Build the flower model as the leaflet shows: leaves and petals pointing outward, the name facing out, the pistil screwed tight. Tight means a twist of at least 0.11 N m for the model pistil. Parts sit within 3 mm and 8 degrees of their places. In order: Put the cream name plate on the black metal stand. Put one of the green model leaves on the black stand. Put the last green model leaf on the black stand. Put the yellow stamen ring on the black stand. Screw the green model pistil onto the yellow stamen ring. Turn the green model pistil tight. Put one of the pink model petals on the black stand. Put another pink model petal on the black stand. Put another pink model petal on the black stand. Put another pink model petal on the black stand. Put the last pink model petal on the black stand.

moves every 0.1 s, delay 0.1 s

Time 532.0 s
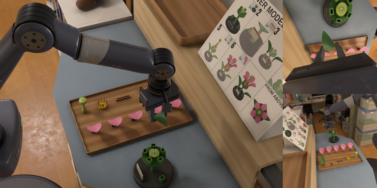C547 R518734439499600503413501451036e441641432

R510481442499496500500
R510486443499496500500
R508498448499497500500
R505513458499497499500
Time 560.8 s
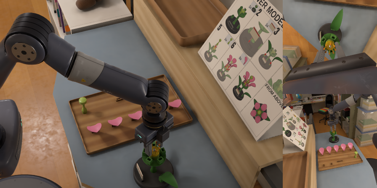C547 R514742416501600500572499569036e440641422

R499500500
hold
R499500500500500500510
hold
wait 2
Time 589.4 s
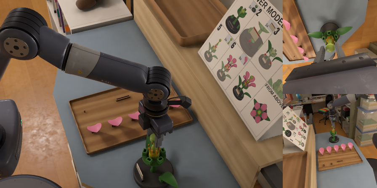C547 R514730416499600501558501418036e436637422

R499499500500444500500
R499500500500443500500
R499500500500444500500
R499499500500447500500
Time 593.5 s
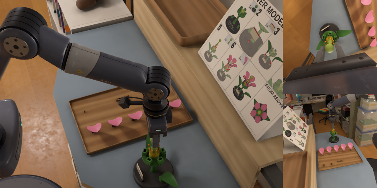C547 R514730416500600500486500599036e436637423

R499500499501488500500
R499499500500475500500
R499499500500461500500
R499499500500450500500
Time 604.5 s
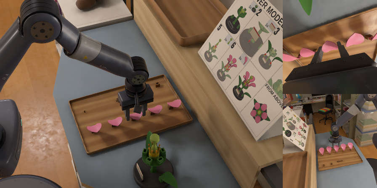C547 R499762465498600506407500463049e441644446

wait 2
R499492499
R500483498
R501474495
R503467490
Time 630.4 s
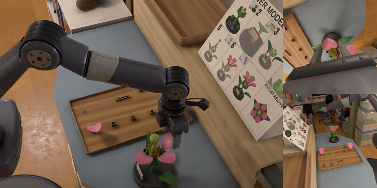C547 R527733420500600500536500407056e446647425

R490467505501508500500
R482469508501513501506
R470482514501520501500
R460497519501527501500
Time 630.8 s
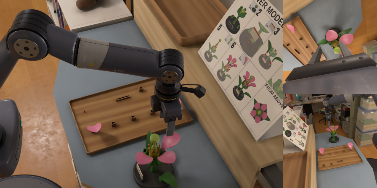C547 R521720423501600501521501402062e440640425

R453510523501532501500
R449519524501536501500
R447524525502538502500
R448524524502538502500
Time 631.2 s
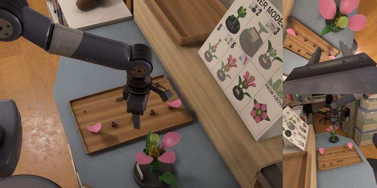C547 R501726433500600502471502404062e426629429

R447525525501539502500
R448525525501538502500
R451528523502536502500
R454531521502533502500
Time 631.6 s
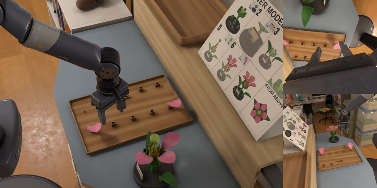C547 R478737444499600504424502435062e416623433

R463534517501525502500
R475534512501515502500
R488527506501506501500
R495519501
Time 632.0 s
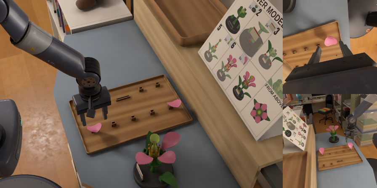C547 R464752451498600506407500462062e416623437

R499510499500500500500
hold
hold
hold
hold
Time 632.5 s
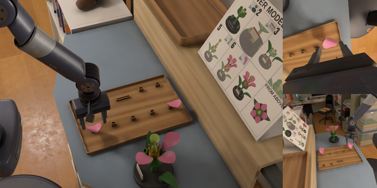C547 R464755451498600506407500463062e420626438

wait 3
R500502500
R500505500
R500508500
R499511499
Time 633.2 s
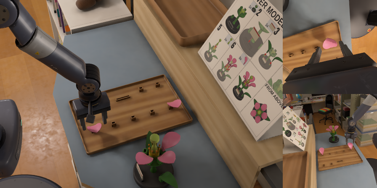C547 R464757451498600506407500463062e421626438

R499511499
R500508500
R500504500
R500502500
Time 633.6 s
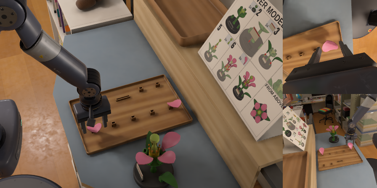C547 R464761451498600506407500463062e424628439

hold
R499500499500500500460
R499499499500500500460
R499499499500500500460
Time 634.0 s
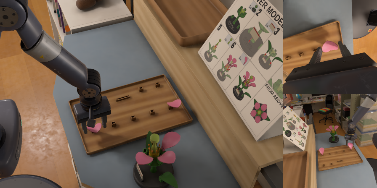C547 R464762451498600506407500463052e425629439

R500500500500500500460
R500500500500500500490
R499500499500500500490
R499500499500500500490
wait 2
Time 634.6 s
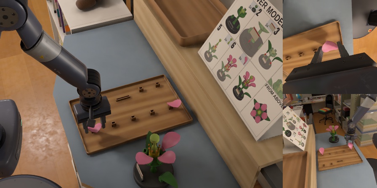C547 R464762451498600506407500463049e425629439

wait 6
R499493499
R500485498500499500500
R507479495500494499500
R516477492500487499500
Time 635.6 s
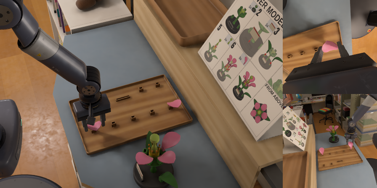C547 R464757450498600506408500461049e423627438

R522479490500474499500
R525481488500461498500
R525483488500455497500
R524485489500453497500
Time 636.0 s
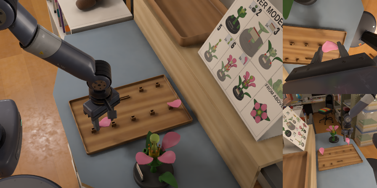C547 R474749446498600505435503424049e420626435

R523487489499453498500
R523486489499452498500
R523486489499452498500
R523486489500452498500
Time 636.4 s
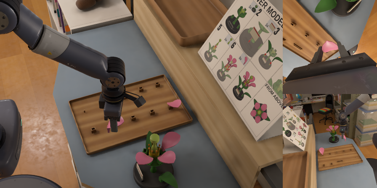C547 R485743442498600504500504400049e423627433

R523487490500452498500
R523487489499452498500
R523487489499453498500
R523486490499454499500
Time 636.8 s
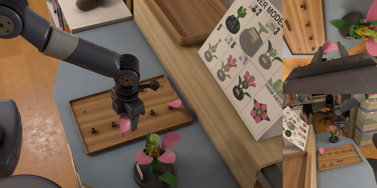C547 R495737437499600502566502425049e426629432

R524486489499452499500
R524487488499454499500
R526488487499462499500
R527490487500472499500
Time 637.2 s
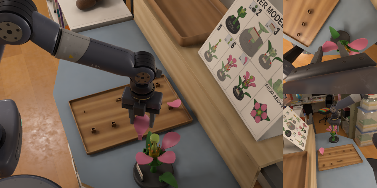C547 R506731432499600501599501485049e431632430

R519499490500484499500
R509507494500494500500
R502506498
hold
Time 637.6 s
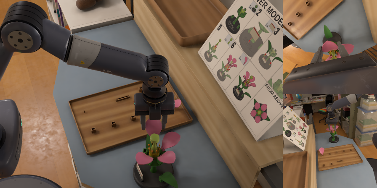C547 R513732429499600501600501505049e436637428

R499499500500500499500
hold
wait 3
R498498500
hold
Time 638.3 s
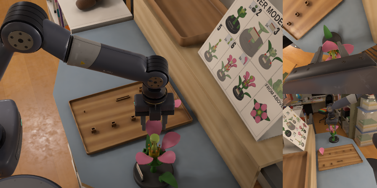C547 R514732429500600501600500505049e437637428

hold
hold
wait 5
R499500499
R498501499500499501500
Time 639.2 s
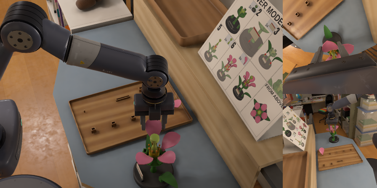C547 R513732429500600501600500505049e436637428

R498503500
R499504500
R499504500
R499505499
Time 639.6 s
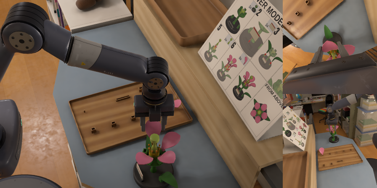C547 R513733429499600501600501506049e437637428

R499506500
R499507500
R499506500
R499505499
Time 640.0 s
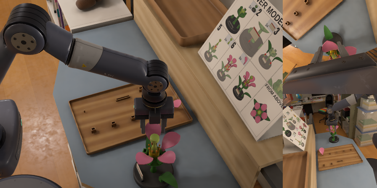C547 R513736429499600501600501506049e438638428

hold
hold
hold
R499500500500500500510
R499500500500500500507
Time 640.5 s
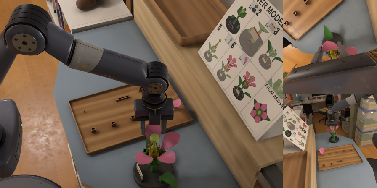C547 R513737429499600501600501506049e438639428

hold
hold
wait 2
R499492499
R500484500
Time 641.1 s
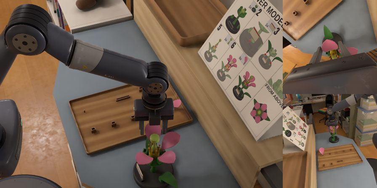C547 R513738429499600501600501506056e439639428

R501479503
R502479509501499500500
R507486520501497500500
R512497531501495500506
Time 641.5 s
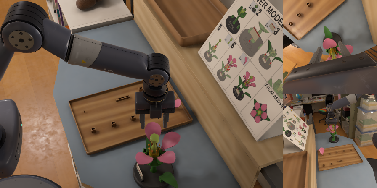C547 R514730431499600501600501507056e436637429

R516511541501493500500
R518520547501491500500
R520525551502489500500
R520525550502489500500
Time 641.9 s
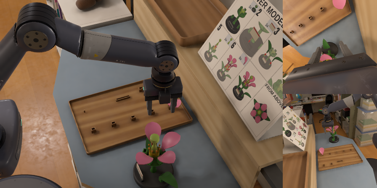C547 R521733448499600502599501517062e443644437

R519526549502489500500
R518527548502490499500
R516526541502492499500
R512523531501495499500
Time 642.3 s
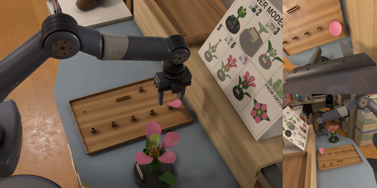C547 R529745470498600505594501533062e453659447

R507519518501498500500
R503515508
R501508502
R500502500
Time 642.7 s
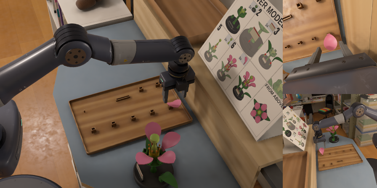C547 R533754479497600505593501537062e457671452

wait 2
R499499499
hold
R499502499
R500505499500500499500
